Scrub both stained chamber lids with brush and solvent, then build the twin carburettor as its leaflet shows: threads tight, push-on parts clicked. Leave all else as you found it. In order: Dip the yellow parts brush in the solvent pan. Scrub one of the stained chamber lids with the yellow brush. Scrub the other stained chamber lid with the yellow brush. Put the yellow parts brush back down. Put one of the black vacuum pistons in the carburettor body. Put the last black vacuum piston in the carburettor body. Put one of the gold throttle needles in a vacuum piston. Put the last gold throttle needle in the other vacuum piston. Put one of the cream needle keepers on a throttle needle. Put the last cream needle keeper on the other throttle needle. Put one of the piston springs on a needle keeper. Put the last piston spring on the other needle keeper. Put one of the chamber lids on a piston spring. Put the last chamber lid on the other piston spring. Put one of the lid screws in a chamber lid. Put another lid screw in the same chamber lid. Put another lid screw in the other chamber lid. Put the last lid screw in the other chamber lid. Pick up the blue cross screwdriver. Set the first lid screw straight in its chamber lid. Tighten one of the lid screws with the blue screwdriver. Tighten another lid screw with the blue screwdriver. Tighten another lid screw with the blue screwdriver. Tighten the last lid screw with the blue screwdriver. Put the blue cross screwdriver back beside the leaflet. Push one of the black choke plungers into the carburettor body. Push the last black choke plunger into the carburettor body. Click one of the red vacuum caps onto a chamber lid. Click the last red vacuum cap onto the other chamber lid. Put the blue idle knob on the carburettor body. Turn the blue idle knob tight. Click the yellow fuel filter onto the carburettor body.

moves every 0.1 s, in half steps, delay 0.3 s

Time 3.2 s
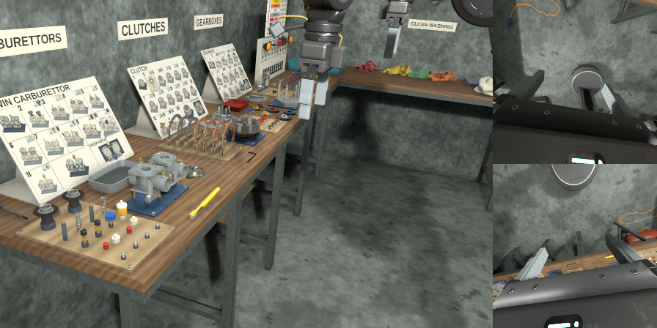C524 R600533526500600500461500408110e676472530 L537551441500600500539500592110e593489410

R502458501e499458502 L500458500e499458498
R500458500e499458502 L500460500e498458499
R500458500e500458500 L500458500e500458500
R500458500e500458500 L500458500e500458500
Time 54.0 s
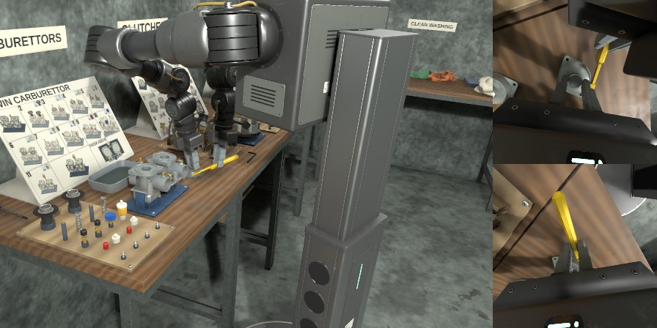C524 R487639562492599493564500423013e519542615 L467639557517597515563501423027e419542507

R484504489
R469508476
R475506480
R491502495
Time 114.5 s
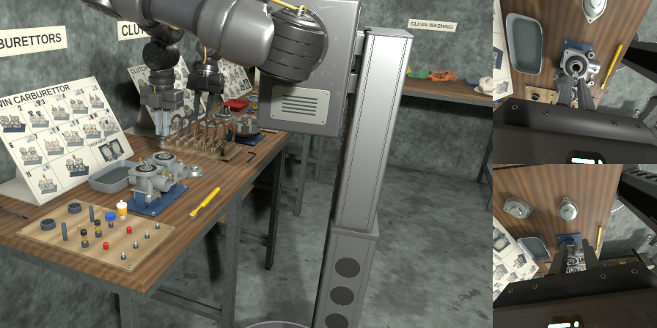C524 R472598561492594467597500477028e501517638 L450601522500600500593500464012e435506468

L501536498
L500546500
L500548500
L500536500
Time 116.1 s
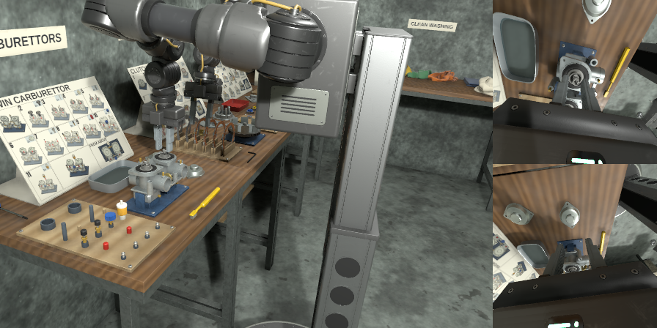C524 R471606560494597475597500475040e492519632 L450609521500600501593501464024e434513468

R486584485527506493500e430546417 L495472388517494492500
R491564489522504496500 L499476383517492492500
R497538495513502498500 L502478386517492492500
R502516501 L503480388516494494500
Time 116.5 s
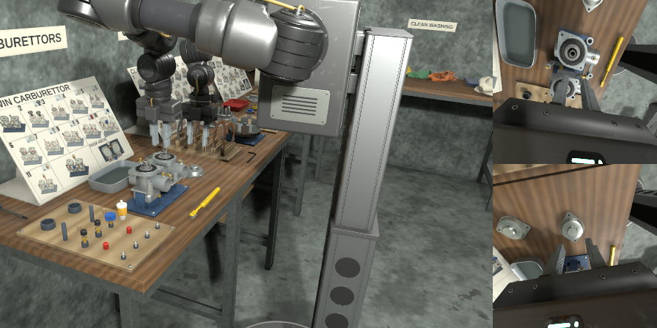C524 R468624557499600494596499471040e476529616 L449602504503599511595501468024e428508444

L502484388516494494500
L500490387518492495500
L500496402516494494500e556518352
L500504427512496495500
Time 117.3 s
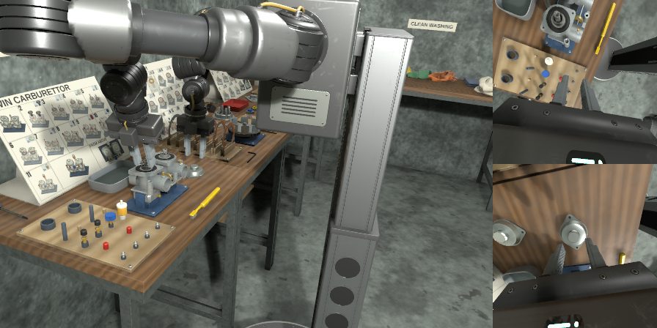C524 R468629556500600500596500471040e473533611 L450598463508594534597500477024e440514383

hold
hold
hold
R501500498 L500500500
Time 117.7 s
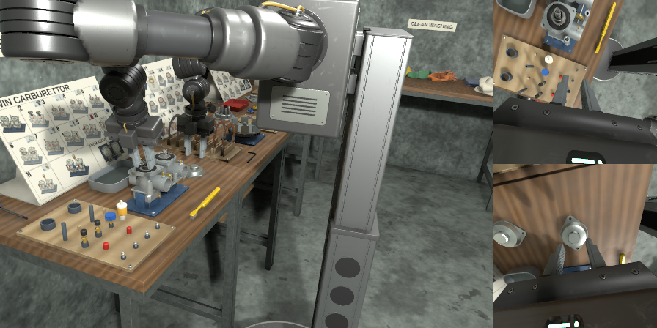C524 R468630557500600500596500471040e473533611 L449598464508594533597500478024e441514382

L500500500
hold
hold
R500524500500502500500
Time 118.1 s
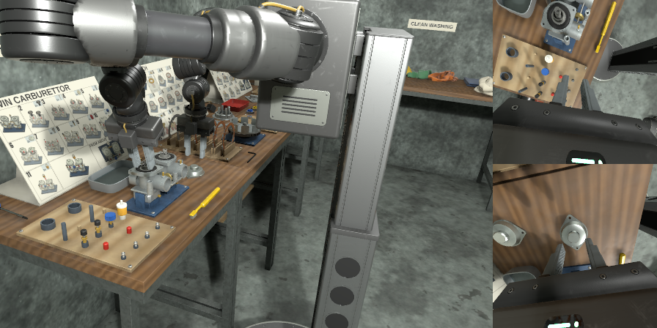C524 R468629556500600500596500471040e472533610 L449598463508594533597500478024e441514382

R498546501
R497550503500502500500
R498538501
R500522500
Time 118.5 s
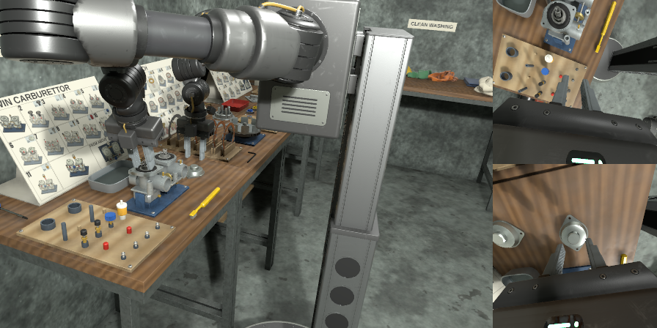C524 R468634556500600500595500470040e473537610 L449598463508594533597500478024e441514382

hold
hold
hold
hold
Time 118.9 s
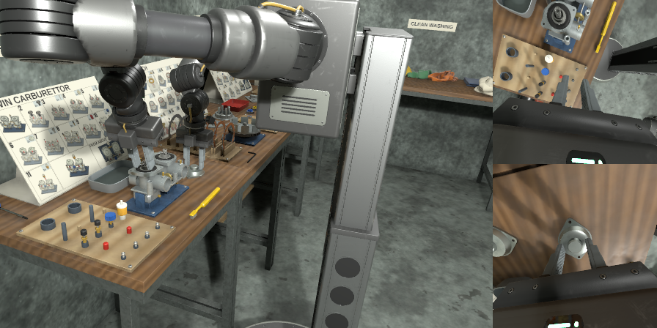C524 R467640557500600500595500469040e473541610 L449598463508594533597500478024e441514382

hold
hold
R501500502
hold
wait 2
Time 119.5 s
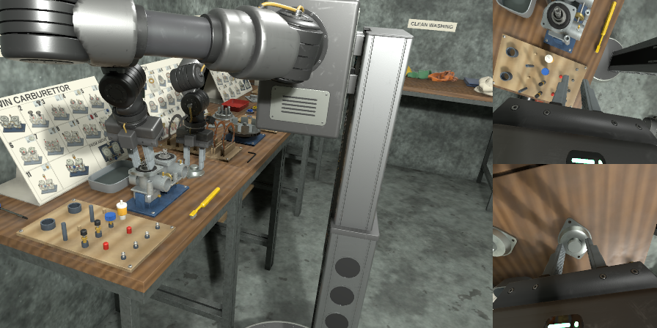C524 R467639557500600500595500469040e473541610 L449598463508594533597500478024e441514382

R500500500500500500460
hold
hold
hold
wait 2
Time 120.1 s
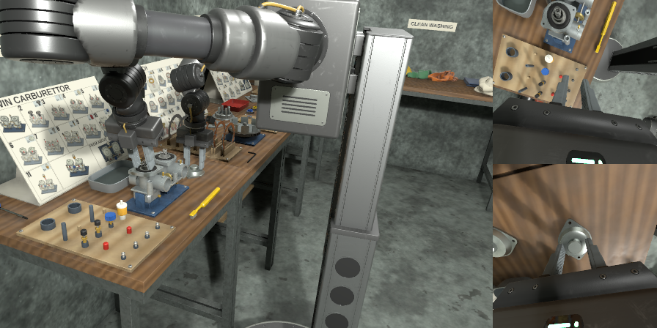C524 R468640557500600500595500469033e474541610 L449598463508594533597500478024e441514382

R501492498
R499480498
R497458495500502500500e491464495
R495434490500506500500e487444494
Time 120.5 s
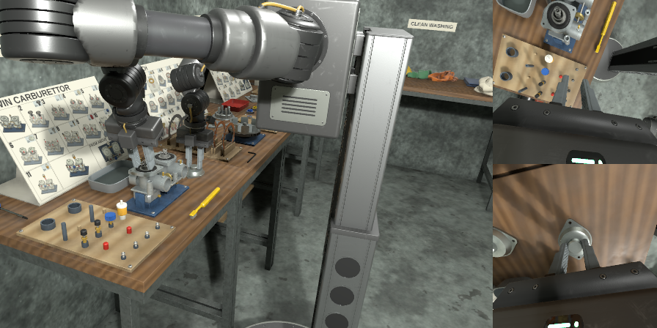C524 R468639557500600500595500469027e473540610 L449598463508594533597500478024e441514382

R490414478501512498500
R484404462501520498500
R476402445502526501500e466408444
R468410430502530501500e464402425
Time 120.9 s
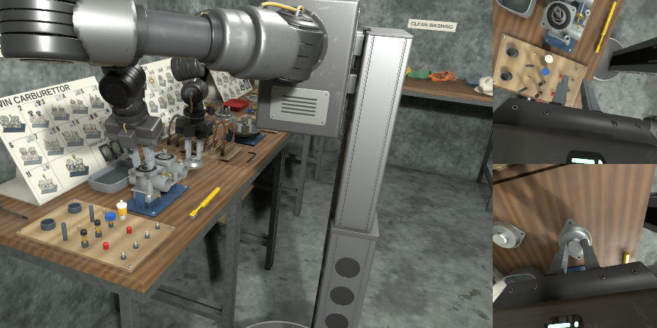C524 R466626555500600499594500465027e471530609 L449598463508594533597500478024e441514382

R463422418501534498500e469422422
R459432411499536498500e474446419
R456446408500536500500e475454414
R454458401499538502500e478452396
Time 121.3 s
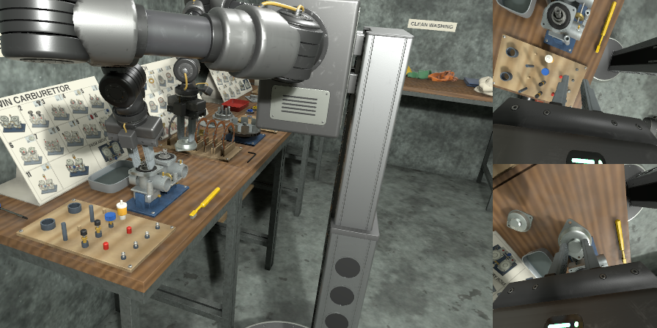C524 R460607541500600500584500445027e464512595 L449598463508594533597500478024e441514382

R453468397499540502500e482466397
R452478392500542500500e484488397
R455496399500542500500e487510402
R459514413499538502500e490524414
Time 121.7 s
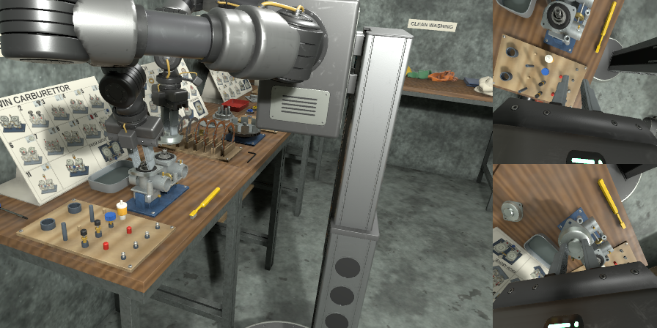C524 R451598520500600501565500424027e460503574 L449598463508594533597500478024e441514382

R470526437499528502500e493530438
R485530466498516501500e496528465
R495530488
R500524500
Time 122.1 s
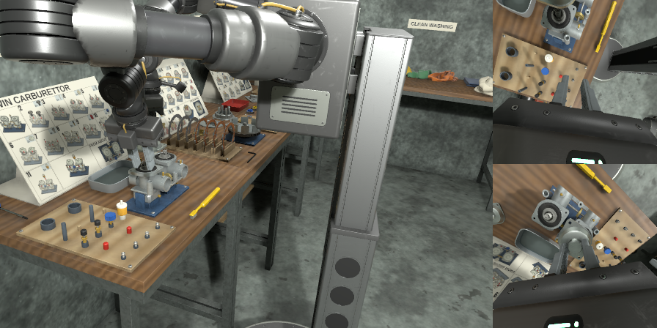C524 R442600502501600501543500410027e457507556 L449598463508594533597500478024e441514382

R499524502
R499528502
R500526500
R500514500
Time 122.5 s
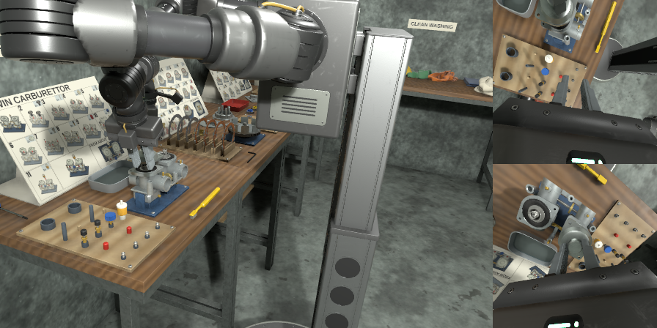C524 R441605500500600500540500408027e457511554 L449598463508594533597500478024e441514382

hold
hold
hold
hold
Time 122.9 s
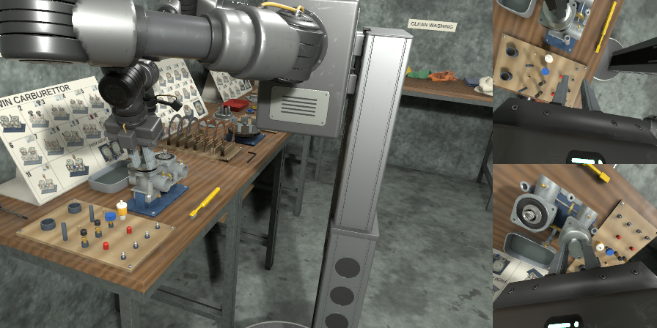C524 R441609500500600500540500409027e456514554 L449598463508594533597500478024e441514382

R502504501500502500500
R502510501500504500500
R502512501500504500500
R502510501
R502508501
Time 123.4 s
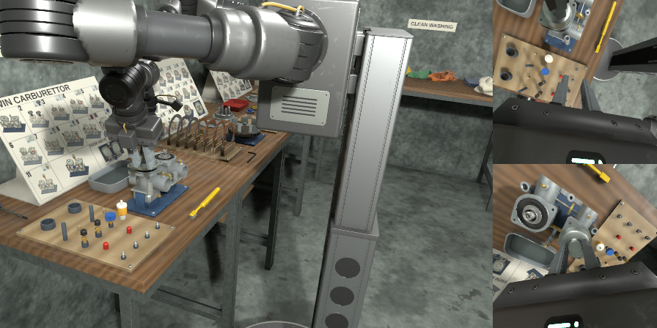C524 R442609500500600500540500408027e456515554 L449598463508594533597500478024e441514382

R500506500
R500504500
hold
hold
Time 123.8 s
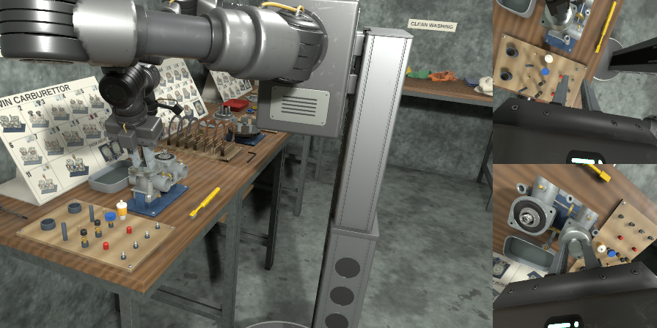C524 R442611500500600500538500408027e456516553 L449598463508594533597500478024e441514382

R500504500500500500513
hold
hold
hold
hold
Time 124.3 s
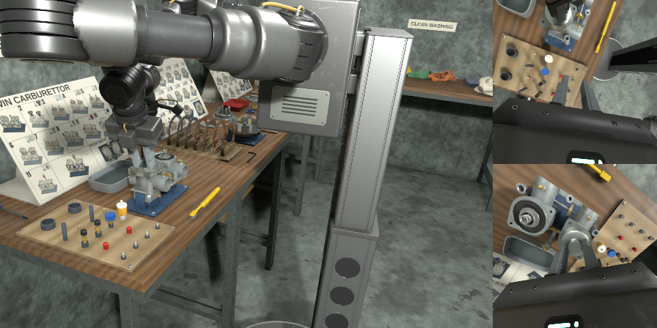C524 R442612500500600500538500408027e456516553 L449598463508594533597500478024e441514382

hold
R500496500
R499480502
R500466506500496500500
R497472524500474500500
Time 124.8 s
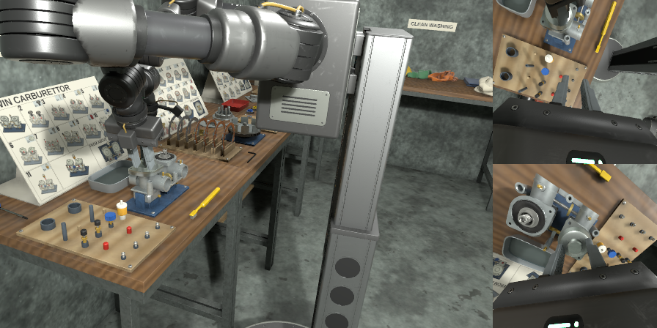C524 R442612500500600500538500408040e456517553 L449598463508594533597500478024e441514382

R497486547500448500500e503468538
R491500574500428500500e505470556
R489508593500416500500e507476569
R489516603500414500500e510484574
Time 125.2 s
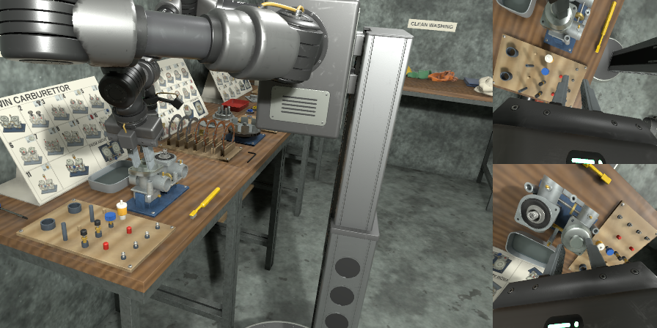C524 R441607503500600500550500413040e457511558 L449598463508594533597500478024e441514382

R489522607500412500500
R489526609500412500500
R488528611500410500500
R488530613500410500500
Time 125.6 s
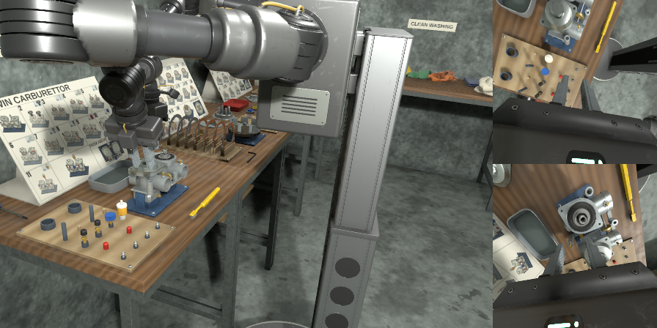C524 R439609523500600500590500457040e459507574 L449598463508594533597500478024e441514382

R486532611500410500500e522514575
R486534611502410501500e525542585
R488538611502410501500e528546581
R488542605500412500500e529544571
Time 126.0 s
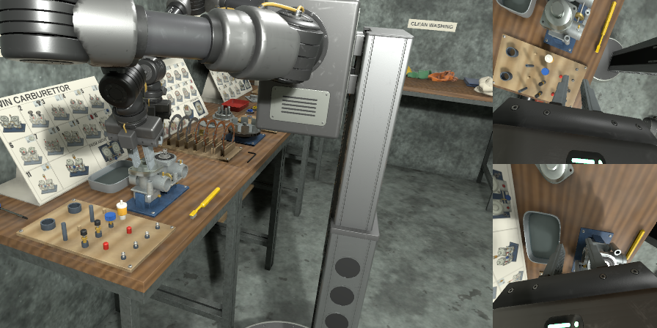C524 R436615546500600500598500519040e463508590 L449598463508594533597500478024e441514382

R489542595500416500500e528546560
R493540575502434501500e522542546
R497534547502458501500
R498520522500478500500
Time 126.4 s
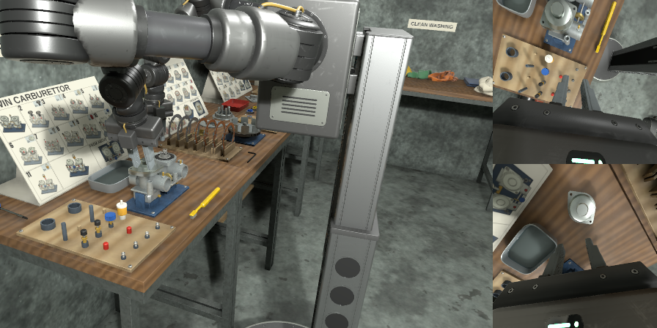C524 R434624569500600500566500575040e469518605 L449598463508594533597500478024e441514382

hold
R500500500
hold
R500504500
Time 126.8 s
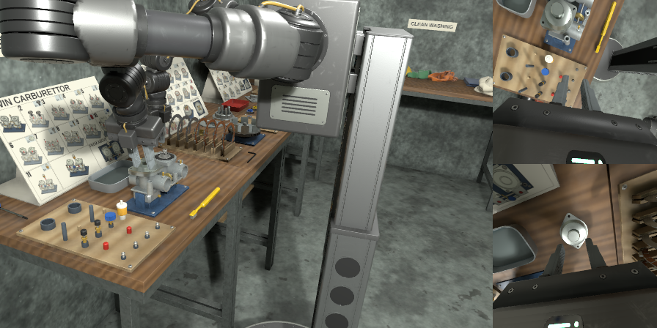C524 R433629578501600500543500590040e470522608 L449598463508594533597500478024e441514382

R496524499500498500500
R494546498500496500500e498544493
R496548499501496502500e501550498
R499538502e502540501
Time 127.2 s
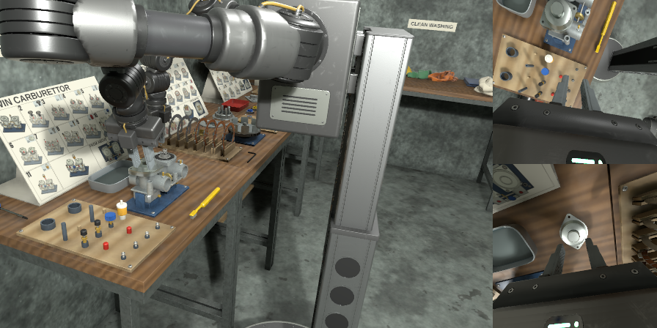C524 R433630578500600500543500590040e470523608 L449598463508594533597500478024e441514382

R499522502500500500500
R500506500
hold
hold
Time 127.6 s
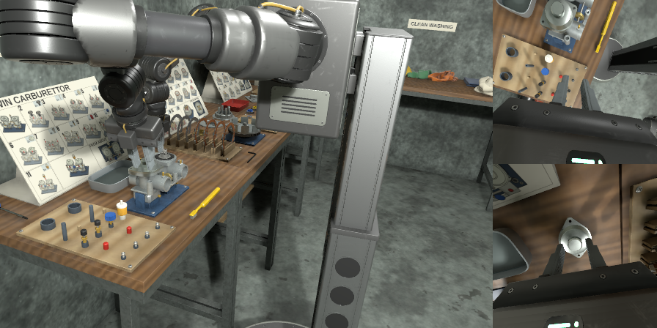C524 R432639578500600500542500591040e470532607 L449598463508594533597500478024e441514382

R500500500500500500460
hold
hold
hold
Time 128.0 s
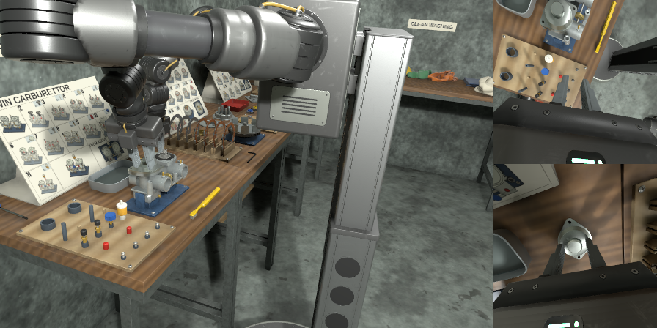C524 R432640577500600500542500591040e470532607 L449598463508594533597500478024e441514382

R501496498
R502480492500504500500
R505460483500508500500
R513438462500518500500
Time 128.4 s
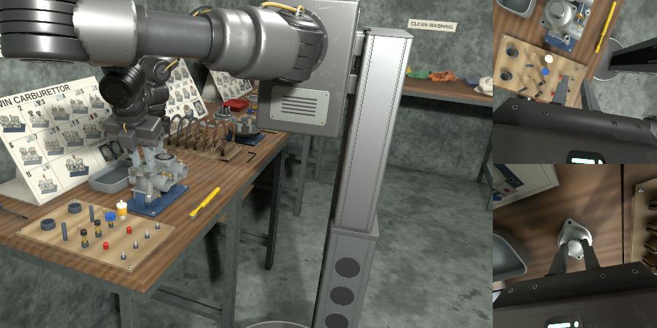C524 R432640578500600500542500591027e470532607 L449598463508594533597500478024e441514382

R520426439500526500500
R524424424500528500500
R527424416500530500500
R530430413501532498500e479458458
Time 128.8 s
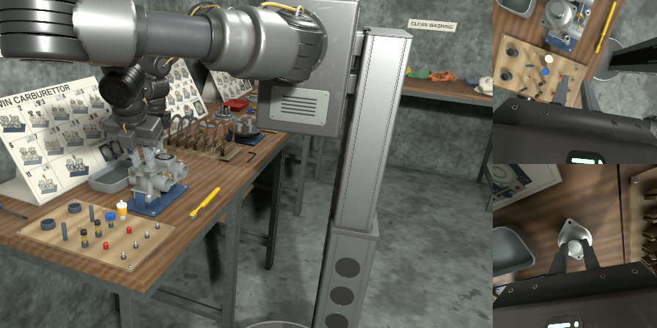C524 R434630572500600500550500587027e470525607 L449598463508594533597500478024e441514382

R529432408501532498500e477458451
R530436405500532500500e476462445
R531440403500532500500e477454437
R531446403499534498500e478448427
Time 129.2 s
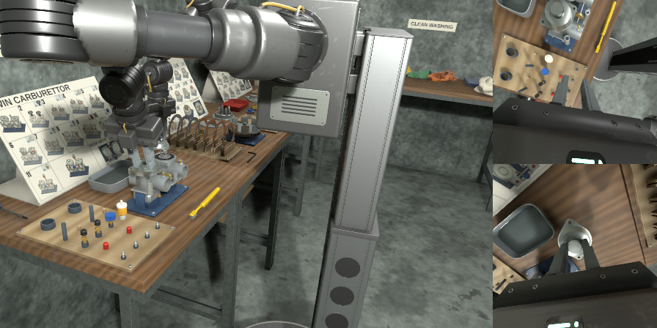C524 R439615555500600501568500573027e466516600 L449598463508594533597500478024e441514382

R533454403499534498500e480460425
R529472415500532500500e482482432
R522490431500528500500e485500444 L500500500
R512510458498518499500e490512464
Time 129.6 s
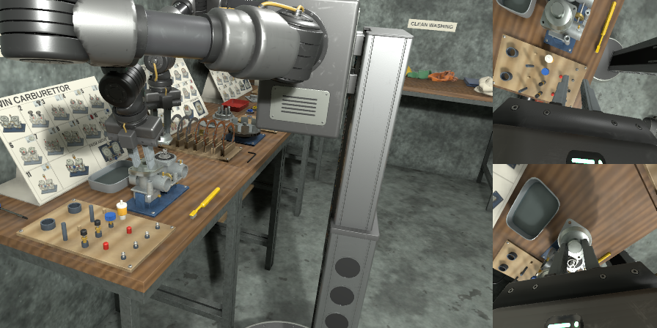C524 R446603534500600500584500555027e461507585 L449598463508594533597500478024e441514382

R507522483
R503522497
R500520500500500500500
R500524500
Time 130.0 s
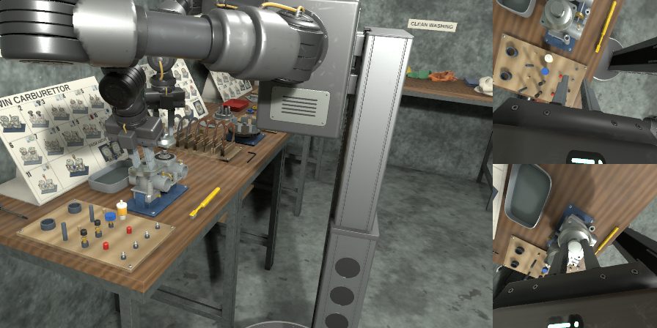C524 R450602522500600500591500540027e459509577 L449598463508594533597500478024e441514382

R500530500
R500522500
hold
hold
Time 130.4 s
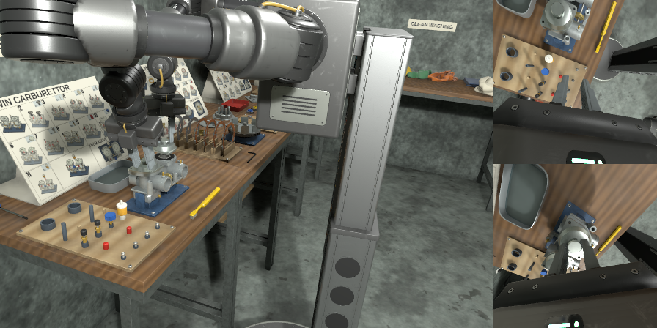C524 R450607522500600500591500540027e458513576 L449598463508594533597500478024e441514382

hold
hold
R499504502
R499508502500502500500
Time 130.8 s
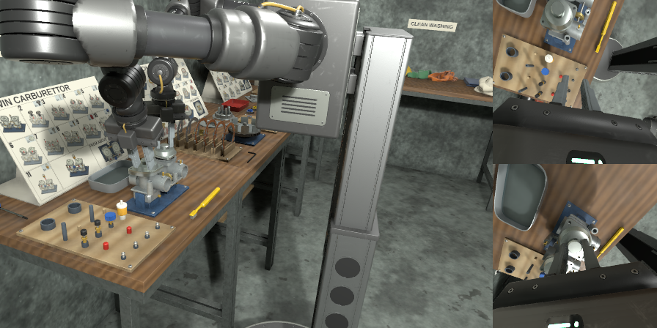C524 R450609522500600500591500540027e458514576 L449598463508594533597500478024e441514382

R499510502
R500510500
R500510500
R500506500
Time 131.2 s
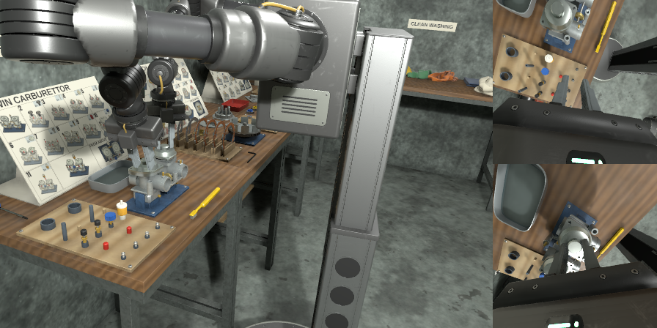C524 R450610522500600500592500540027e458515576 L449598463508594533597500478024e441514382

hold
hold
R500502500500500500510 L496526478491518502496
R500498500500500500509 L491546460484532504500
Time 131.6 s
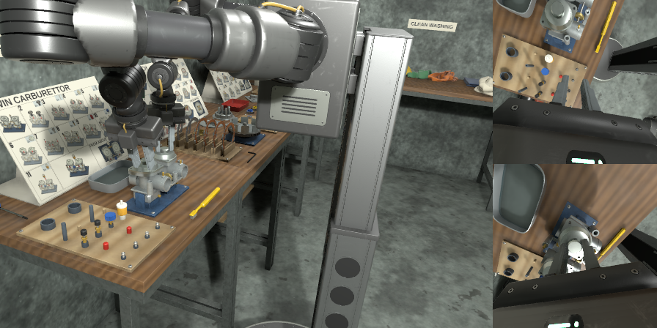C524 R450612522500600500592500540027e458516576 L449598463508594533597500478024e441514382

R502484501 L494536469489524503500
R503466503500502500500 L497520482495512503500
R512460516494510498500 L492544462490522507500
R523464536488520497500 L484580435480540513500e493532510
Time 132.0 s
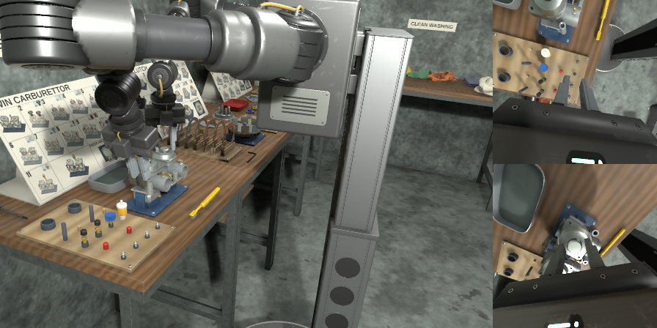C524 R450611522500600500592500540036e458515576 L448605458510596525593500463020e440517383

R536470561483530495500 L479602421475550514500e490540512
R545476582481538494500 L478604425477550516500
R552480592478542496500e573504650 L482600434481546515500
R557482596476542497500e594508655 L484588447485538514500
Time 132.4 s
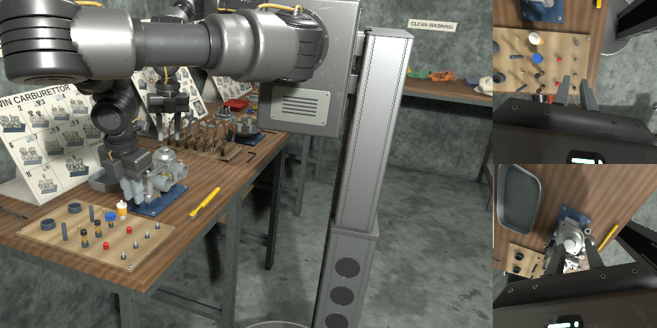C524 R454603529501600493596501527036e462512590 L445619446508599512581500442020e439523384

R558486594475542499500e612516650 L493566469493522510500
R553488589477540500500 L498544487
R541492573481534501500 L498522499
R530496555485526500500
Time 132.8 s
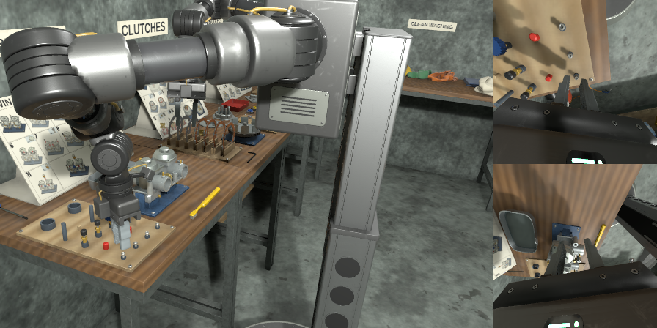C524 R465599548498597476600501497036e481514622 L442638435501600500563499422020e439533385

R514498529492514500500
hold
R499500498
hold
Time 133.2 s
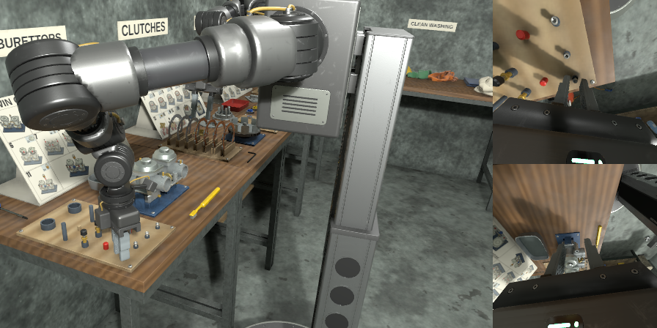C524 R472598561492594467597500477036e500517638 L442640435500600500563500422020e439535385

L500500500500500500480
hold
hold
hold
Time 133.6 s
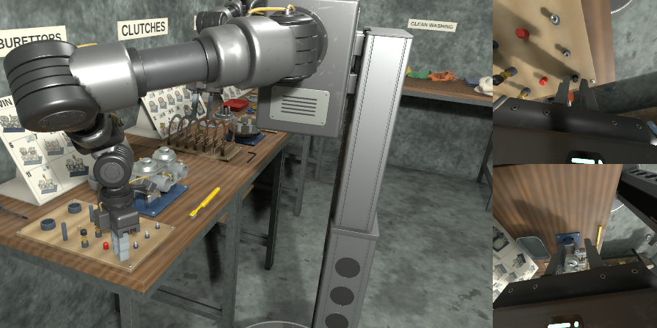C524 R472598560492594467597500478036e500517638 L442640435500600500563500422020e439535385

hold
hold
L500496500
L500480500
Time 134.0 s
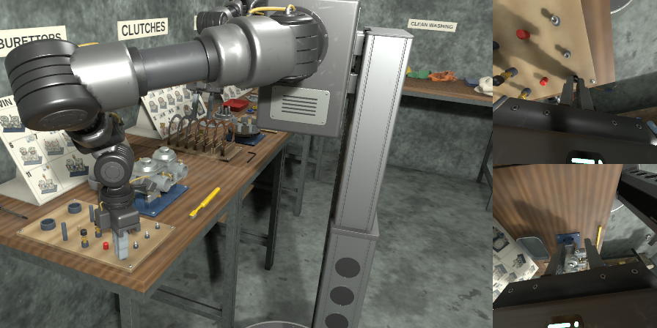C524 R472598560492594467597500478036e500517638 L442640435500600500563500422008e439535385

L500462506
L497452524500504500500
L493448546500508500500
L487442571498510499500
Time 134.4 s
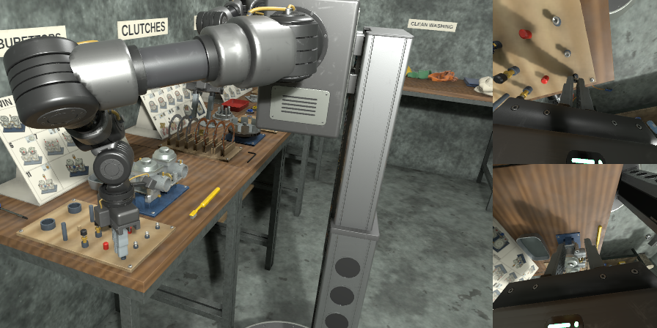C524 R472598560492594467597500478036e500517638 L442636435500600500563500422008e439533384

L483438593498512499500
Re500500500 L482440603498512499500e462452601
L484442606500512500500e469454599
L483446608500512500500e476454603
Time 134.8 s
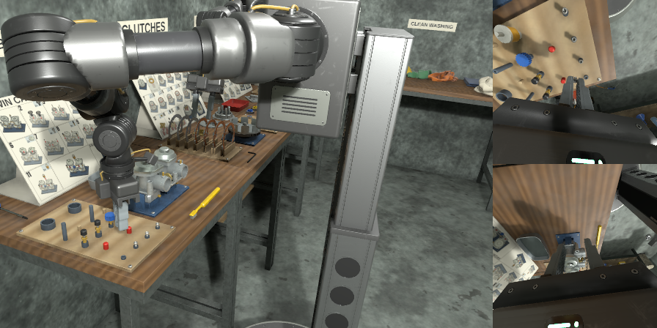C524 R472598560492594467597500478036e500517638 L439624449500600500557500418008e433525397

L484452606500512500500
L481456609500514500500
L480462611502514501500
L483478601502512501500
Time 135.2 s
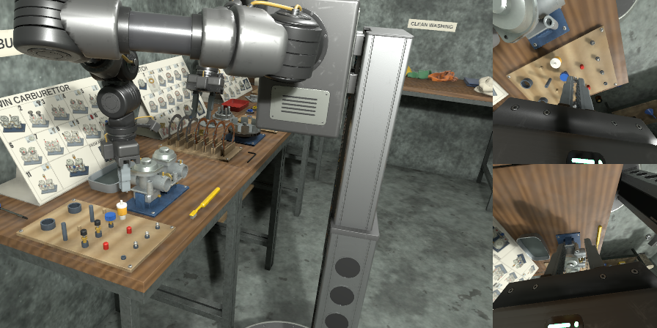C524 R472598560492594467597500478036e500517638 L436613472500600500550500413008e427516419

L487494582500510500500
L492512550500506500500
L496524522
L499524504
